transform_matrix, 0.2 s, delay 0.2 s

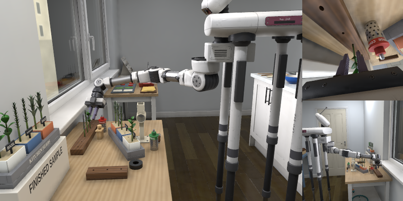R 877 -89 87, 7 65 -75, -100 9 -2, 21. Base. Camera 318 1207 539, 15 -96 -25, -99 -15 -3
matrix: -0.049 -0.996 0.074 0.877 -0.751 0.086 0.655 -0.089 -0.659 -0.024 -0.752 0.087; gripper: 0.021
base: 0.000 0.000 0.000

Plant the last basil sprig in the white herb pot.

matrix: -0.052 -0.998 0.045 0.875 -0.761 0.069 0.645 -0.064 -0.647 -0.001 -0.763 0.048; gripper: 0.020
base: 0.000 0.000 0.002
